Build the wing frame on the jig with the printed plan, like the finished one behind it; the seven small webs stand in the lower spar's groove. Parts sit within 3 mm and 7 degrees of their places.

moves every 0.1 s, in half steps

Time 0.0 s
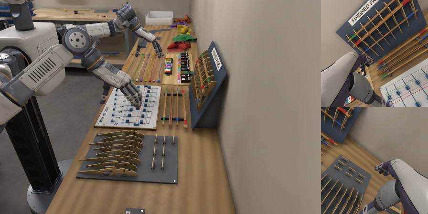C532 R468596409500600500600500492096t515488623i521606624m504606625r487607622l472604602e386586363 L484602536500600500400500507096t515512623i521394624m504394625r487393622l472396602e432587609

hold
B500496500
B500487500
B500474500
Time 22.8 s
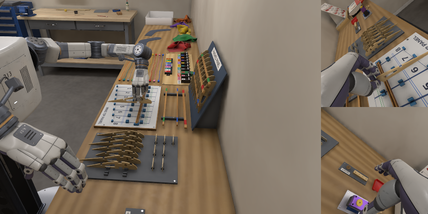C532 R445596333500600500600500493096t515488623i521606624m504606625r487607622l472604602e355582297 L473640493500600495507505600000t515460623i524447625m506447625r490458556l478458551e410604561

L511500611
L511500606
L510502608
L511502597e483488512
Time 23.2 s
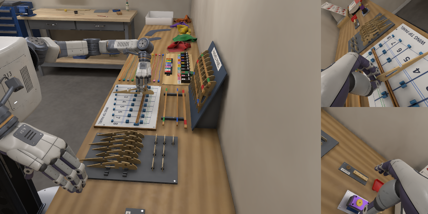C532 R445596333500600500600500493096t515488623i521606624m504606625r487607622l472604602e355582297 L475640516500600495507505600000t515460623i524447625m506447625r490458556l478458551e404602566

L508504583e491484509
L505518557e496494505
L504536530
L503544512
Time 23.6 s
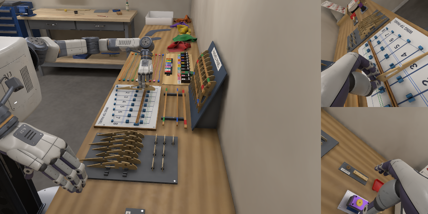C532 R445596333500600500600500493096t515488623i521606624m504606625r487607622l472604602e355583297 L477644529500600495507505600000t515460623i524447625m506447625r490458556l478458551e403601567

L501536503
L500522500t501489496i498507497m500507496r500499500
hold
hold
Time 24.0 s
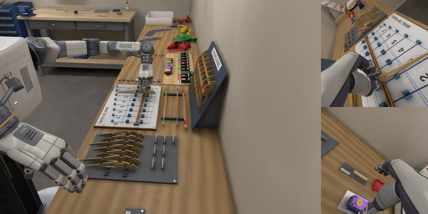C532 R445596333500600500600500493096t515488623i521606624m504606625r487607622l472604602e355583297 L477649530500600495507505600000t515460624i523447625m506447624r490457556l478458551e403602567

L500500500
hold
L500502500499500502500
L503504499
L503506499497500501500
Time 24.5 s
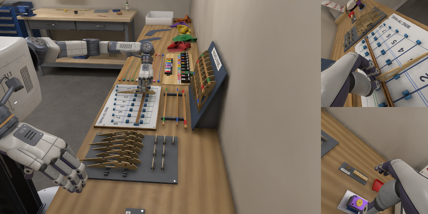C532 R445596333500600500600500493096t515488623i521606624m504606625r487607622l472604602e355583297 L477649530499600495507505600000t515460624i523447625m506447624r490457556l478458551e403603566

L503506499
L500508500
L500508500
L500510500
